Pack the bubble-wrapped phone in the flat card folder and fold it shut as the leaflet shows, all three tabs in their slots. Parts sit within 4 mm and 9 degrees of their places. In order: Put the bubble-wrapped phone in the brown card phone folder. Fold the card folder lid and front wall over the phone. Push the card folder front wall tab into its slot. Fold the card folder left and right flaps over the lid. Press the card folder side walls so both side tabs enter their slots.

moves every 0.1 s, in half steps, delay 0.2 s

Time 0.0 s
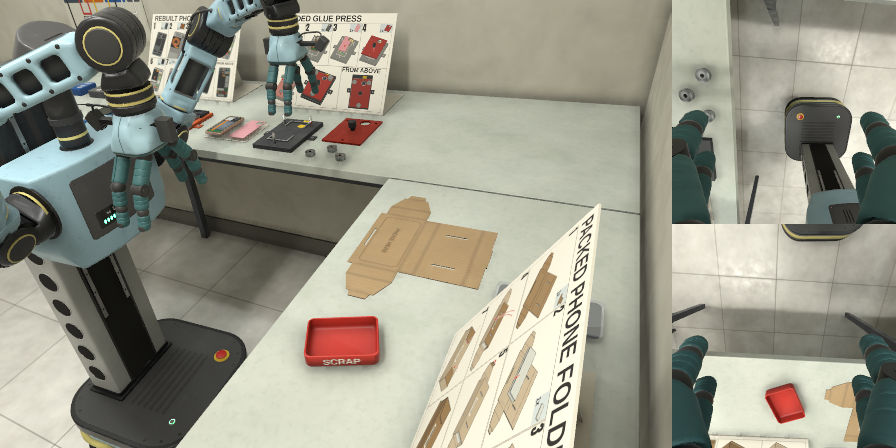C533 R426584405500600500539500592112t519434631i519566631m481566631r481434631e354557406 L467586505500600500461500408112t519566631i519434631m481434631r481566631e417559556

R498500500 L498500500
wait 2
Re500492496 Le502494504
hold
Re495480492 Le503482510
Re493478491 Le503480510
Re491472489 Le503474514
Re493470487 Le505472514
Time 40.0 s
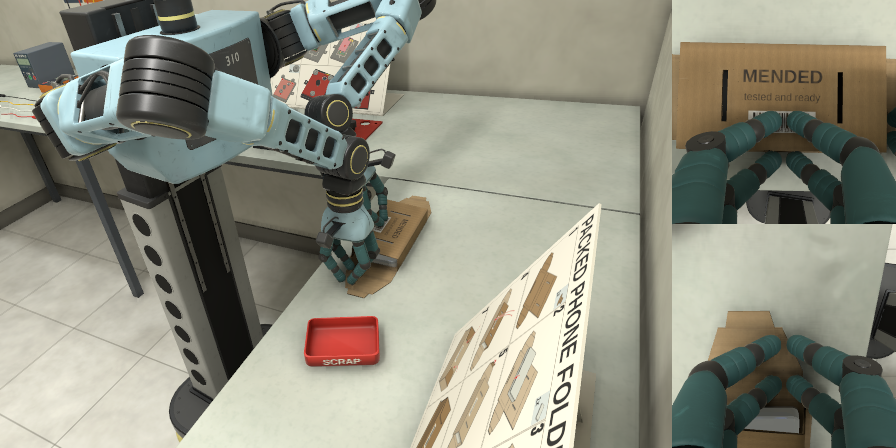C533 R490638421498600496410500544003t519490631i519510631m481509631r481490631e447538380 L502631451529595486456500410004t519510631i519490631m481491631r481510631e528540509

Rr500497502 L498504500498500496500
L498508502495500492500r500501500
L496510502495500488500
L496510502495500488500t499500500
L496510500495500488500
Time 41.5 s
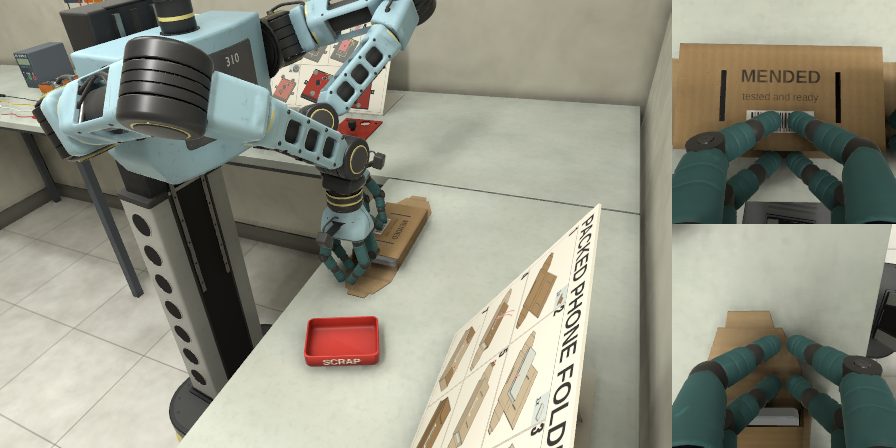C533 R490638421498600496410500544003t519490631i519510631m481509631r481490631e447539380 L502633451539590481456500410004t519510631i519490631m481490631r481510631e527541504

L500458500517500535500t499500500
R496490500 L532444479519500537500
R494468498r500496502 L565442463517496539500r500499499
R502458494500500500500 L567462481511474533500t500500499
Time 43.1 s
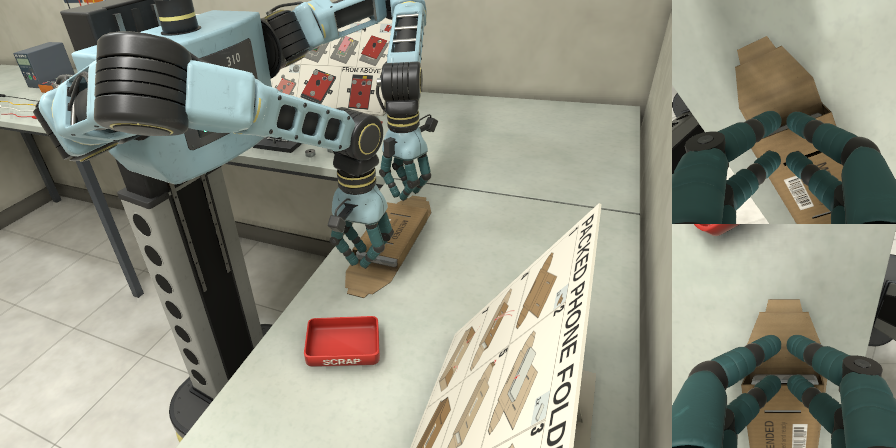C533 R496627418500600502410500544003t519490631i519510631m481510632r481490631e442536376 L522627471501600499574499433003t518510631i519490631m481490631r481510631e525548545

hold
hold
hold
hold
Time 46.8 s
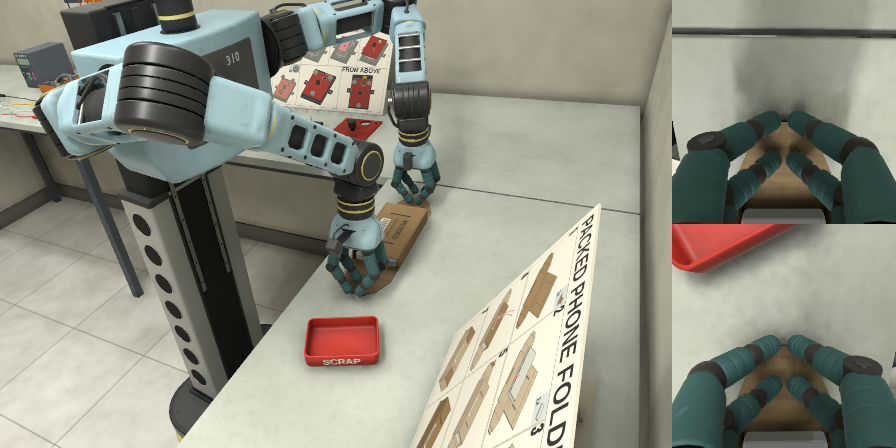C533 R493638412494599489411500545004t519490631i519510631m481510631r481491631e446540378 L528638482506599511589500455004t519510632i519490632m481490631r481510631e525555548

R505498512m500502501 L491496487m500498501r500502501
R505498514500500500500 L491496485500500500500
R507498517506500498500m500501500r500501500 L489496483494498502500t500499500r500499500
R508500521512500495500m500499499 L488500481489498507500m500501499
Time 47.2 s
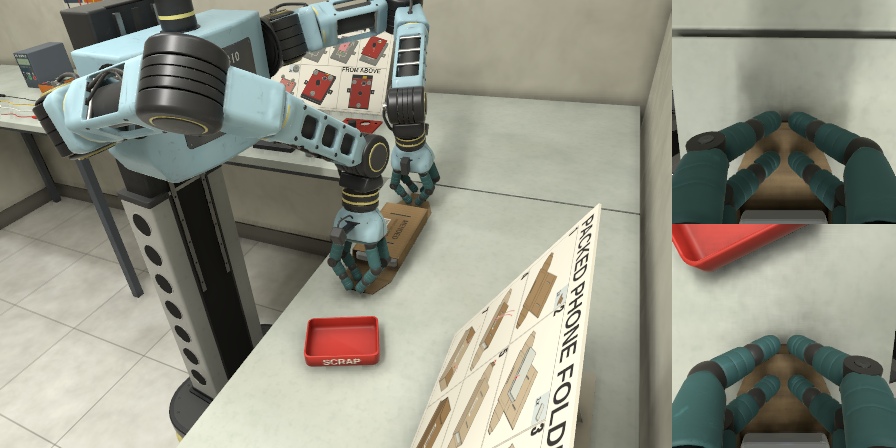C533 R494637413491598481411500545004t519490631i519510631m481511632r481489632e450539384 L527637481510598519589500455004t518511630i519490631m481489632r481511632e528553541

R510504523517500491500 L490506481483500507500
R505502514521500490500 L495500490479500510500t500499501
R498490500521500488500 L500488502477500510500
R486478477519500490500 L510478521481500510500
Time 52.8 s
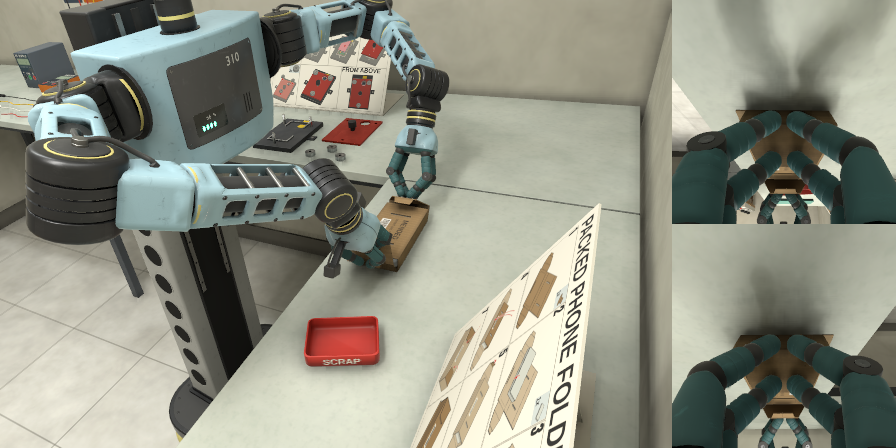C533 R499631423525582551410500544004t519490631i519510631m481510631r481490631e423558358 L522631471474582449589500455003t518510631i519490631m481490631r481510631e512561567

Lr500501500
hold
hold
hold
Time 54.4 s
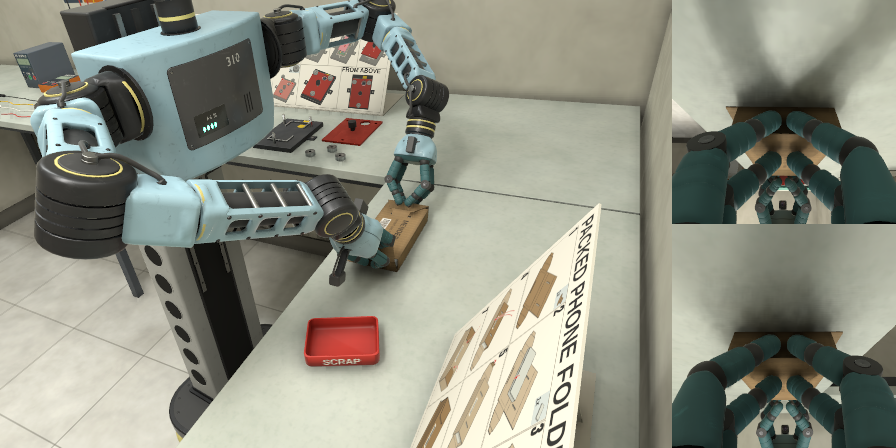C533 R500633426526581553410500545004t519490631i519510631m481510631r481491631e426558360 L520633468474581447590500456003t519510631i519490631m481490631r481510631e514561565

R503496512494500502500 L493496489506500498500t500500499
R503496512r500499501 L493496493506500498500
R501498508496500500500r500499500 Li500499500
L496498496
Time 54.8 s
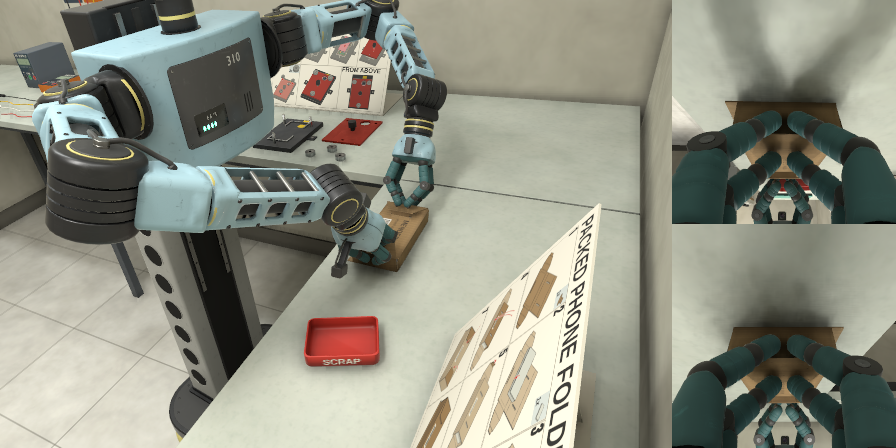C533 R501632428524583549410500544004t519490631i519510631m481510631r481490631e429556361 L520632466475584451590500455003t518510631i519491631m481490631r481510631e515560563

Lt500500501
R500498504t499500500 L496498496r500499500
hold
Li500498500
R500500504500500500500 L496500496500500500500
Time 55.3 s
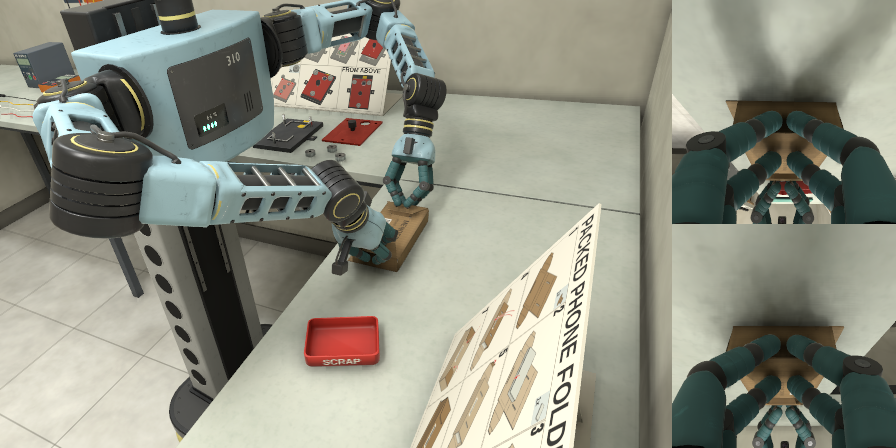C533 R501632428524584548410500544004t519490631i519510631m481510631r481490631e430555362 L520632466476584452589500455003t519509631i519490631m481490631r481510631e516560563

R500504504498500502500 L494504496502500498500t500501500
R500506504494500502500m500500501 L494508496506500498500r500501500
R500510506494500502500t499501500 L494510496506500498500i500498501
R500510504494500502500 L496510494506500498500t499501500
Li500498502
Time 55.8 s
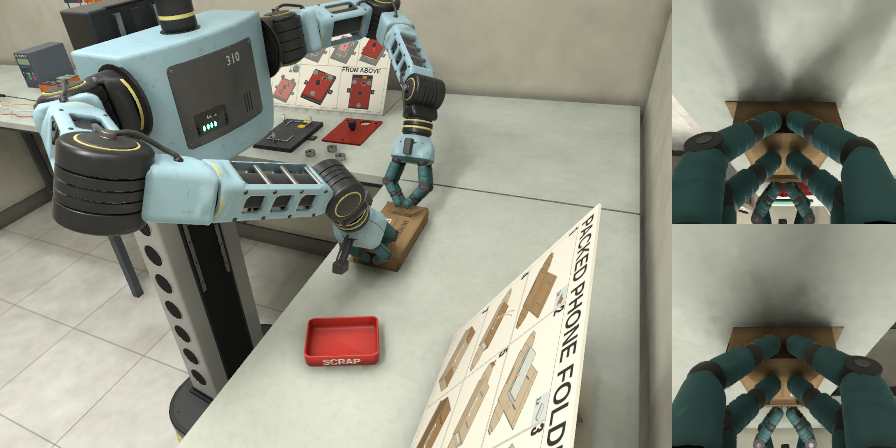C533 R501633428523585546410500545004t519490631i519510631m481510631r481490631e431554363 L520633466477585454589500455003t519509631i519491630m481490631r481510631e517560562

R498506502 L498506498
R496502496 L500500504t499502501i500497502m500499501
R493496493 L503494508i500497502r500500501
R493488489498500502500m500501500 L505486512502500500500
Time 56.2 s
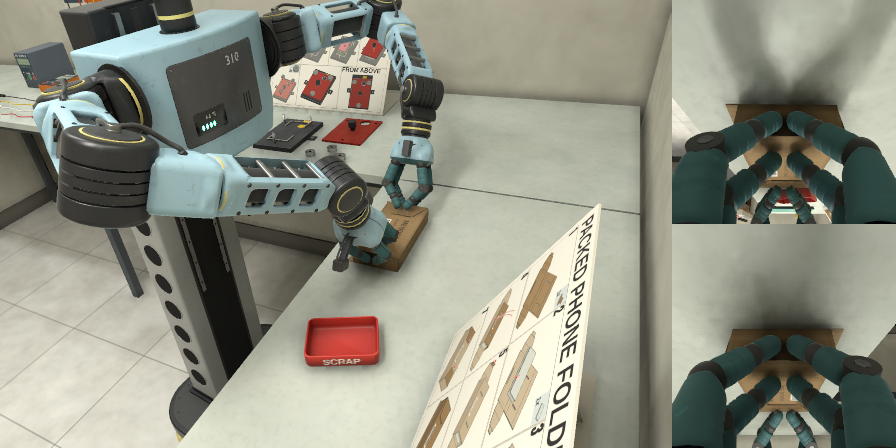C533 R501633428523587545410500544004t518490631i519510631m481509631r481490631e432554363 L520633466478587455589500455003t518510631i519491631m481491631r481510631e517560561

R493484491496500502500 L503482510504500498500t501500500i500501500
Rt501499500 Lt501499500
R496492498
Li500501499r500500499
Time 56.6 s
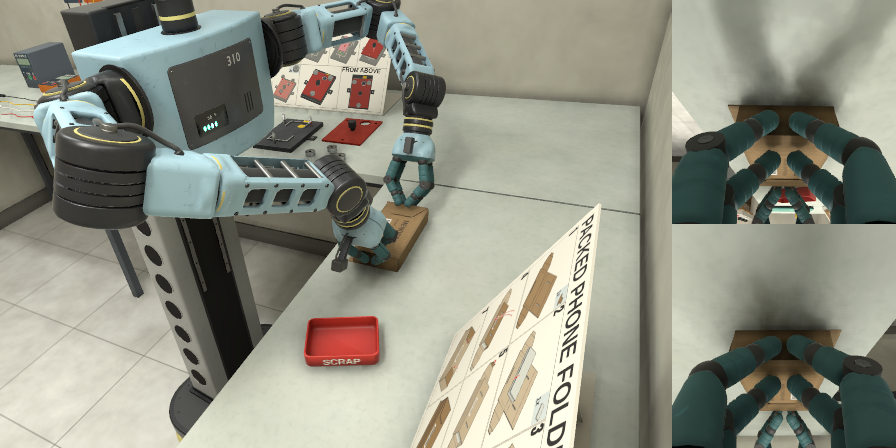C533 R500632427522587544410500545003t518491631i519510631m481510631r481490631e431553362 L521631468478587456589500455006t518511631i519489632m481490632r481510632e516560563

hold
hold
R494480494494500502500t500494500i500506500m500506500r500494500 L500480506506500498500t500505500i500494500m500495500r500505500
R491460487488500505500t500482500i500518500m500518500r500482500 L503458514511500493500t500517499i500482500m500483499r500517500
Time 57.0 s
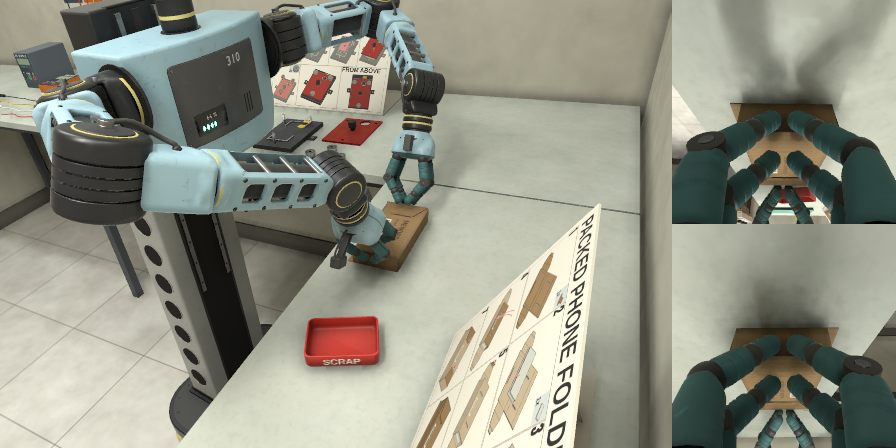C533 R500631427521587544410500544004t519490631i519510631m481510631r481490631e431552362 L521631468478587457589500455004t519510631i519490631m481490632r481510631e516560563

R486438477481500508500t500471500i500529500m500529500r500471500 L510438523519500490500t500528499i500472500m500472499r500528500
R481428467475500512500t500465500i500536500m500536500r500464500 L513428531525500488500t500534500i500465500m500465500r500536500
R479424460469500514500t500464500i500539500m500539500r500462500 L517426539531500486500t500537500i500462500m500461500r500539500
R476428456467500517500t500473499i500530499m500530499r500470499 L519428543533500483500t500526500i500469499m500469499r500531499
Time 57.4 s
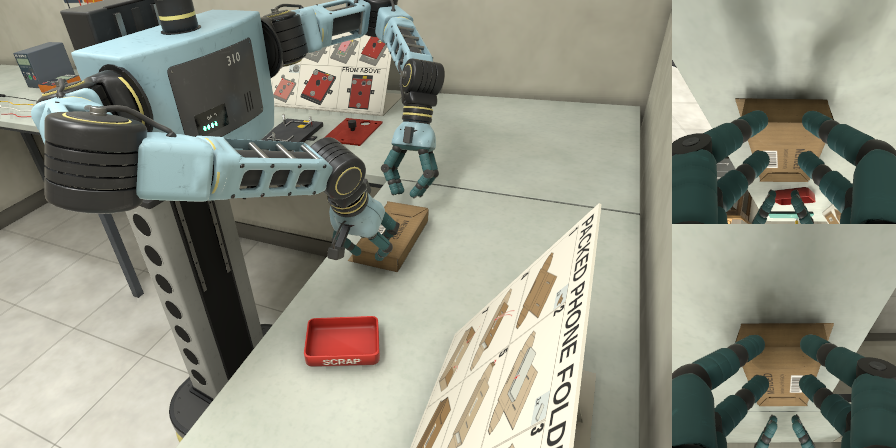C533 R499624424519591537410500545048t519467632i519531632m481531632r481469632e430545363 L522624470482591463590500455046t519532631i519470632m481470632r481530632e515558564

R479440460469500516500 L517440541531500486500t500516499
R481454467475500514500r500492499 L515452533525500488500
R488472479 L508470519
R493486489492500505500 Lr500501500
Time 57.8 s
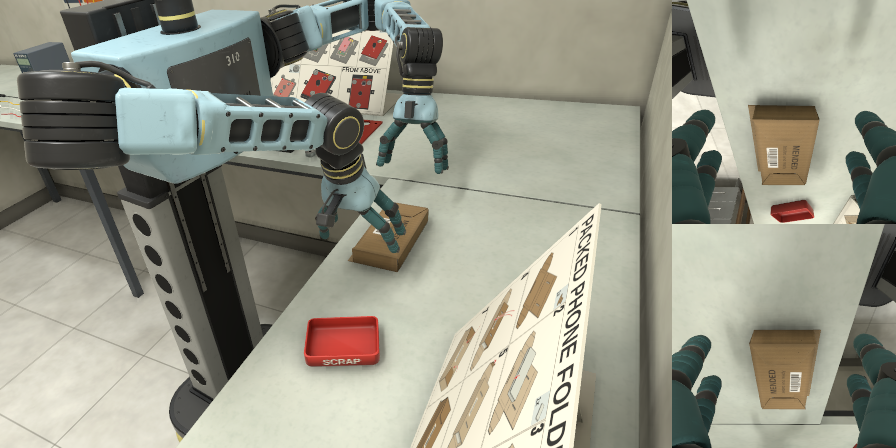C533 R495613417511597521411500545112t519434631i519564632m481565632r481435631e428536365 L526613478490597479590500456112t519565631i519436631m481436631r481564631e515555564

R496494496 L498496502504502500500
hold
hold
hold
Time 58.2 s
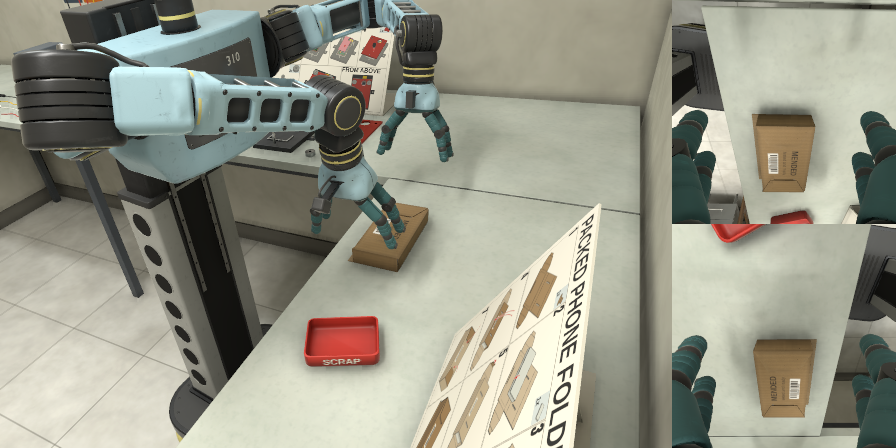C533 R494611415508598516411500545112t519434631i519566631m481566631r481434631e428535366 L527610480492598484589500455112t519566631i519434631m481434631r481566631e515555563

hold
hold
hold
hold
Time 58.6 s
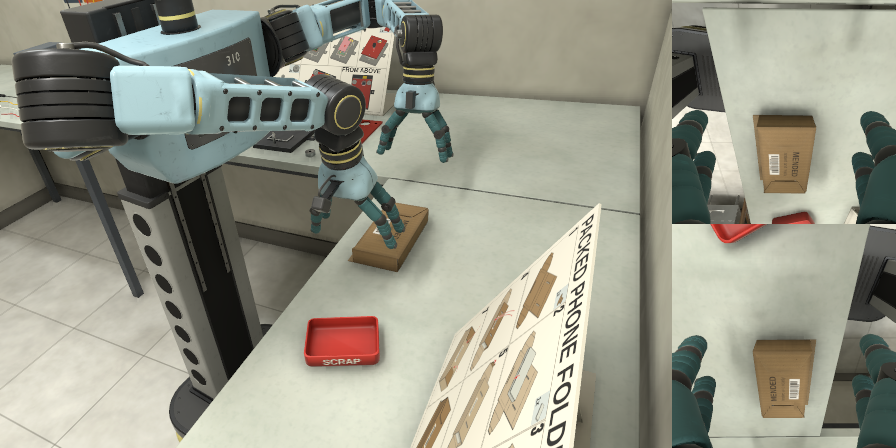C533 R494611415508598516411500545112t519434631i519566631m481566631r481434631e428535366 L527610480492598484589500455112t519566631i519434631m481434631r481566631e515555563

hold
hold
hold
hold
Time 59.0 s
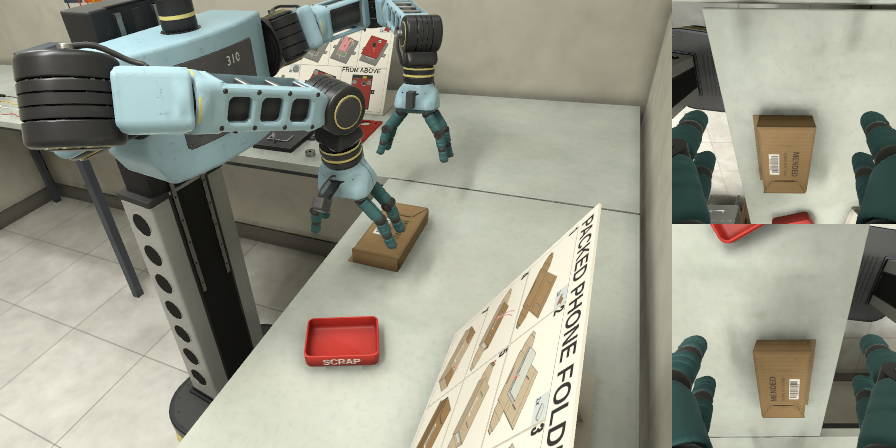C533 R494611415508598516411500545112t519434631i519566631m481566631r481434631e428535366 L527610480492598484589500455112t519566631i519434631m481434631r481566631e515555563

done
